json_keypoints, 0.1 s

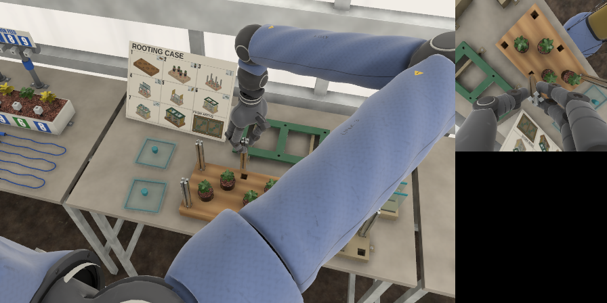R 744 -192 218, -2 2 -100, -72 70 3, 10, tips 0 -16 176, 15 18 178, -15 15 177. Base. Camera 31 -343 1111, 59 17 -79, 27 -96 -1
{"arm": {"points": [746.3, -194.6, 337.8, 755.1, -202.5, 217.4, 733.3, -181.3, 218.3], "thumb": [0.0, -16.1, 176.3], "index": [15.2, 18.3, 178.3], "middle": [-15.2, 15.4, 177.4]}, "base": [0.0, 0.0, 0.000]}

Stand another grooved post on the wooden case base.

{"arm": {"points": [745.6, -195.1, 335.6, 751.1, -199.1, 215.4, 736.7, -185.2, 215.9], "thumb": [0.0, -2.1, 171.3], "index": [15.2, 3.5, 172.4], "middle": [-15.2, 5.4, 174.4]}}
